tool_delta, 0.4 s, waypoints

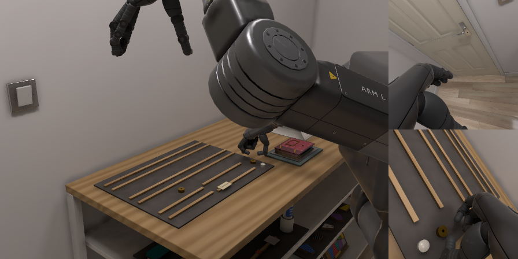R 220 613 1371, 0 100 0, -98 0 18, 14, tips 17 26 106, 17 67 107, 6 43 74, -10 40 66, -22 39 60. L -70 115 715, 0 100 0, 100 0 -9, 96, tips 15 12 123, 21 -106 124, 4 -106 125, -13 -107 122, -28 -104 102. Base. Camera 646, 0 35 94, 100 0 0

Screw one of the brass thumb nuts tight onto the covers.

R506498523t500500500i500500500m500500500r500500500l500500499 L500500500500500500500 B500500500
